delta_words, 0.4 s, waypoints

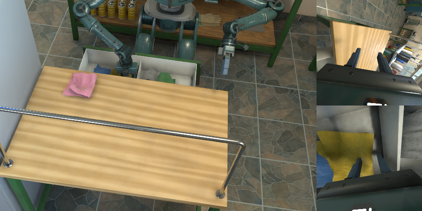R -56 1534 1354, 10 99 -2, 99 -10 -11, 45. L 399 1253 1181, -10 65 -75, -8 -76 -65, 49. Base. Camera 2210, 6 79 61, 100 -7 0

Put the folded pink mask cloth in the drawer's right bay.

R right 2 tipright 1 open 3 L down 1 B500500500
